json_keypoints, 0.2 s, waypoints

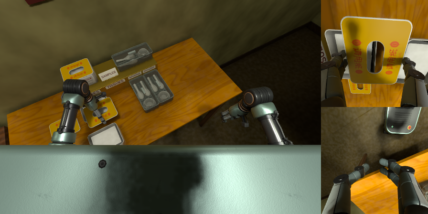R 362 -366 143, 0 2 -100, -10 99 2, 23, tips 0 -20 146, 12 19 147, -12 19 147. L 412 332 128, -1 1 -100, -87 -50 0, 126, tips 0 74 146, 12 -70 147, -12 -70 147. Base. Head 0 65. Camera 113 -12 834, 42 1 -91, 0 -100 -1
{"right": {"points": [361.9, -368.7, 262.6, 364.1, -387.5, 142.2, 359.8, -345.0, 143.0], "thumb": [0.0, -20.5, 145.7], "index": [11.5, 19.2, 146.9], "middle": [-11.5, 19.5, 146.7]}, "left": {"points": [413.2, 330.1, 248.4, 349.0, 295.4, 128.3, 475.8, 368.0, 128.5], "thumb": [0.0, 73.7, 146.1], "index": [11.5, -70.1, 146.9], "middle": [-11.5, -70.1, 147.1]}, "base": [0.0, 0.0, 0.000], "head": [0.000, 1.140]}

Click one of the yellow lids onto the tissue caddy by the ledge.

{"right": {"points": [362.5, -362.6, 264.7, 364.5, -382.3, 144.5, 360.3, -339.9, 145.0], "thumb": [0.0, -21.0, 145.8], "index": [11.5, 19.3, 146.9], "middle": [-11.5, 19.3, 146.6]}, "left": {"points": [413.3, 336.0, 246.7, 355.5, 304.2, 126.7, 469.9, 369.7, 126.7], "thumb": [0.0, 64.0, 149.7], "index": [11.5, -61.9, 149.3], "middle": [-11.5, -63.7, 149.3]}, "base": [-0.4, -3.5, -0.005]}
